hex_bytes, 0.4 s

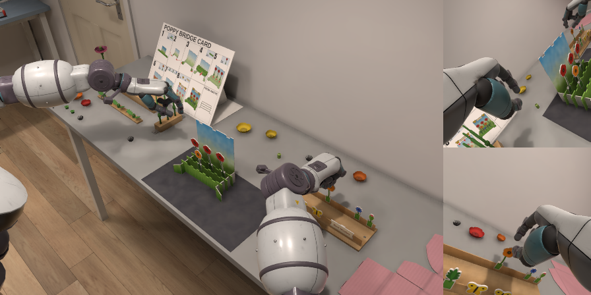R 267 811 798, 37 89 27, 72 -46 53, 0, tips 24 60 149, 30 96 154, 9 55 93. L -212 771 1121, 37 93 7, -91 38 -16, 0, tips 24 -60 149, 30 -96 155, 8 -54 93. Base. Camera 922, -3 64 77, 100 4 0

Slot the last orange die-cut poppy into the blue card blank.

7ED789927800800800FEC800800800800800800800800800800800800800800800FFF800800800800800800800800800800800800
